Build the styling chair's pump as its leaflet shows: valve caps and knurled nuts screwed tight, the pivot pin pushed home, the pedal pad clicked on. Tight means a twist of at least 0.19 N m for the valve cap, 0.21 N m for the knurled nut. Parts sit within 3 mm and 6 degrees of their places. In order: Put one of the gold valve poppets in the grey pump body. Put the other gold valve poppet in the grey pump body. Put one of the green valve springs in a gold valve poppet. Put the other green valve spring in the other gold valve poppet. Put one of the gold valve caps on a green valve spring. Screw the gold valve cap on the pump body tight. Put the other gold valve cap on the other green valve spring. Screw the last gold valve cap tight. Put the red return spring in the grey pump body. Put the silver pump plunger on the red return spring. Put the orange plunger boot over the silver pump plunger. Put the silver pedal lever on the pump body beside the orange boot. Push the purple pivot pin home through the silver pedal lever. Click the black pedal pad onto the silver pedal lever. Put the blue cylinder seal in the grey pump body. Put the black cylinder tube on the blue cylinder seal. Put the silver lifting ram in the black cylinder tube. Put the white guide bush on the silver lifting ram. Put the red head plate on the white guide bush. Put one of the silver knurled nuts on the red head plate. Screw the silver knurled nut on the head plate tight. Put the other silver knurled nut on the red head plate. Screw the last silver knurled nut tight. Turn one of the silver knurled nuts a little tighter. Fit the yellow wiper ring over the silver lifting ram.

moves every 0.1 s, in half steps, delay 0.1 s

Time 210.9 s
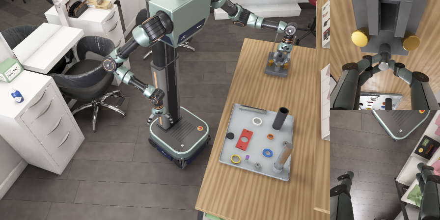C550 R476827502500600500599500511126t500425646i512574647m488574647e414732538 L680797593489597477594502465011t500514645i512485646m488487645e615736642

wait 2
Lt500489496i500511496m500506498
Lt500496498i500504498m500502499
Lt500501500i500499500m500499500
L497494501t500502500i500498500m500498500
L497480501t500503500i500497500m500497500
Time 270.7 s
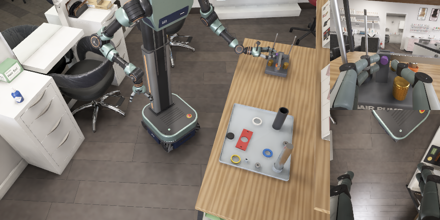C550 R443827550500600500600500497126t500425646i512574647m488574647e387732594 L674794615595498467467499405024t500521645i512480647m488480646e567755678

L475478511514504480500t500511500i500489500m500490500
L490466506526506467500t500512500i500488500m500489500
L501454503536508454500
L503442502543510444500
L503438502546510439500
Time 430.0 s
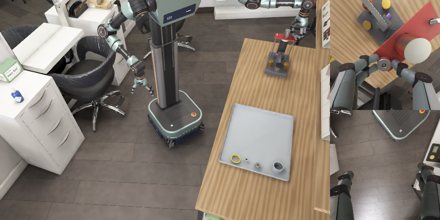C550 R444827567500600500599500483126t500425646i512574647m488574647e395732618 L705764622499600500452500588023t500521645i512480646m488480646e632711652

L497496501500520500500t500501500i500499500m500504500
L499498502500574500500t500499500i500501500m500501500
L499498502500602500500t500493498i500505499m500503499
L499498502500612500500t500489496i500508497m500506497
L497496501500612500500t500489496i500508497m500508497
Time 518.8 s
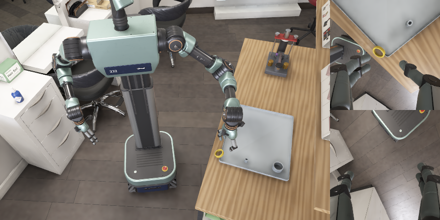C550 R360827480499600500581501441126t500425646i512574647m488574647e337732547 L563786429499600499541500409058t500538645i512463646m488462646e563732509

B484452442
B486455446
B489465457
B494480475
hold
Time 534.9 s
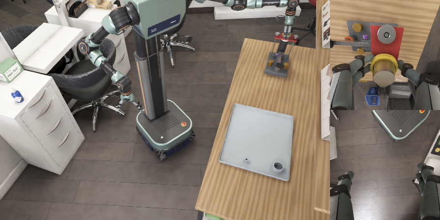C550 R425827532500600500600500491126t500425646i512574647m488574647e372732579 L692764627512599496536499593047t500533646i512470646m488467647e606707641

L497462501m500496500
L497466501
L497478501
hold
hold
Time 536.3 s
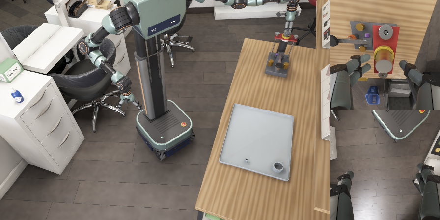C550 R425827532500600500600500491126t500425646i512574647m488574647e372732579 L692757628512599496536499593059t500539646i512462647m488462647e607705643

L490450497t500505500
L480454491
L462462478
L444472466
L427478454
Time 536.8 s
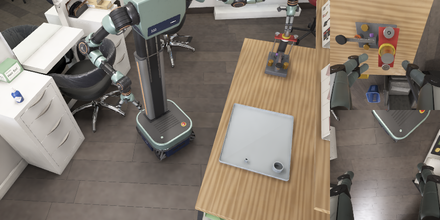C550 R425827532500600500600500491126t500425646i512574647m488574647e372732579 L689746625513599496536499593069t500544646i512458647m488458647e606704648

L424480452
L433482460
L451486472
L474492485
hold
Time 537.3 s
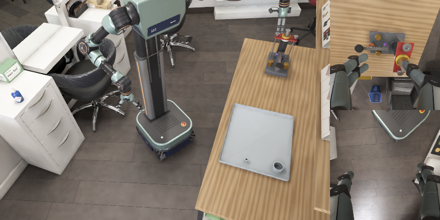C550 R424827532500600500600500491126t500425646i512574647m488574647e372732579 L672742614513599497536498593069t500544646i512458647m488458647e602703661

hold
hold
hold
hold
hold
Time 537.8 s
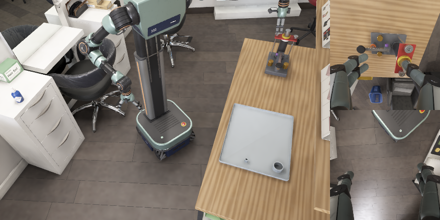C550 R425827532500600500600500491126t500425646i512574647m488574647e372732579 L671742614512599496536499593069t500544646i512458647m488458647e602703662

hold
hold
hold
hold
hold
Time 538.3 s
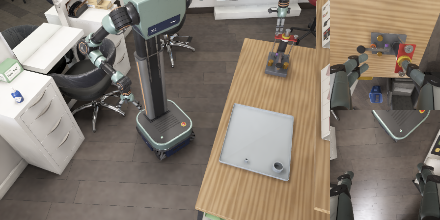C550 R425827532500600500600500491126t500425646i512574647m488574647e372732579 L671741614512599496536499593069t500544646i512458647m488458647e602703662

done
